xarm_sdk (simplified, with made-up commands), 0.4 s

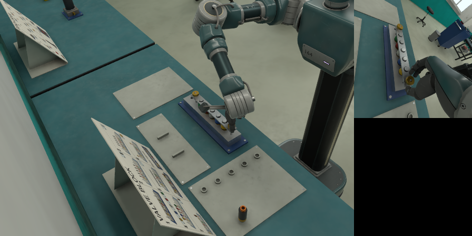R 452 -19 894, -1 1 -100, -59 -81 0, 32, tips 15 23 124, 24 71 125, 6 70 125, -10 41 66, -22 40 59. Base. Camera 957 576 1733, -31 -63 -71, -84 54 -11
arm.set_servo_cartesian([452.4, -19.2, 894.4, -179.8, 1.1, -36.2])
arm.set_gripper_position(285)
arm.move_thumb(14.9, 23.1, 124.0)
arm.move_index(23.8, 70.5, 125.1)
arm.move_middle(6.3, 70.1, 125.0)
arm.move_ring(-10.0, 40.6, 66.1)
arm.move_little(-21.6, 39.6, 59.4)
base.move(0.0, 0.0, 0.0)

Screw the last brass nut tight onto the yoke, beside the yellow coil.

arm.set_servo_cartesian([452.8, -20.4, 893.6, -179.8, 0.4, 15.1])
arm.move_thumb(15.1, 23.2, 124.0)
arm.move_index(23.6, 70.7, 124.9)
arm.move_middle(6.3, 70.0, 125.0)
arm.move_ring(-10.0, 40.5, 65.4)
arm.move_little(-21.4, 39.6, 59.4)
base.move(0.0, -0.1, 0.0)
